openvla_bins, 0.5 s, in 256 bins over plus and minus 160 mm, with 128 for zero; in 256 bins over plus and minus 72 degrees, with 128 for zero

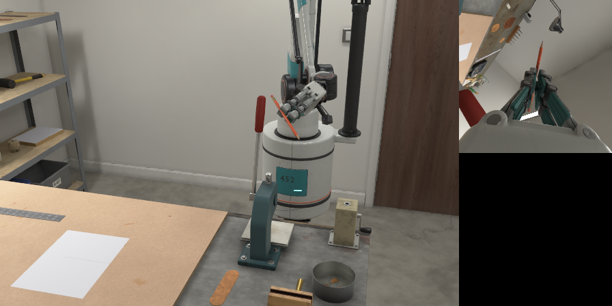R 159 -107 1280, -54 39 -74, 44 -63 -65, 6. Camera 837, -2 -92 -40

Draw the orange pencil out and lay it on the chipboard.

70 41 140 93 147 94 0
